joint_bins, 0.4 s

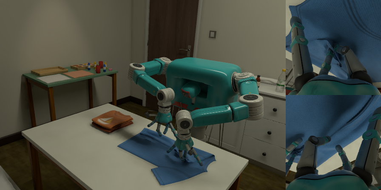R joints 95 19 -85 81 94 -79 -100, 443 26 68, 1 0 -100, -100 -2 -1, 21, tips 0 -17 123, 95 0 110, 0 17 123, -94 0 111. L joints 81 44 -82 80 -83 83 56, 500 197 26, -17 0 -99, 98 10 -17, 0, tips 0 6 125, 86 0 117, 0 -5 128, -85 0 118. Torso joints 372. Base. Camera 1326 646 655, -71 -62 -33, -66 75 3

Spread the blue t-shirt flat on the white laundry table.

133 99 126 107 129 131 132 43 128 128 128 128 128 128 128 128 128 129 128 129 128 128 128 128 128 128 128 1 128 128 128 128 128 128 128 128 128 128 128 128 128 128 128 128
